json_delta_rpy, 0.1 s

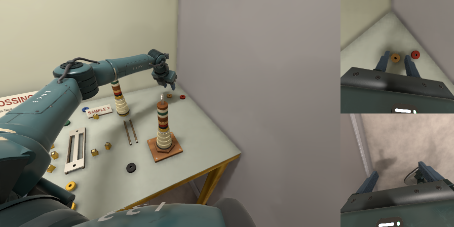R -32 -372 320, -19 -5 -98, -81 58 13, 110. L 711 272 886, 49 -7 -87, -15 -99 0, 42. Base. Head 21 42. Camera 107 30 1275, 69 27 -67, 36 -93 0

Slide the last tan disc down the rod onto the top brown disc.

{"left": {"position": {"x": -0.1, "y": 0.1, "z": -3.9}}}
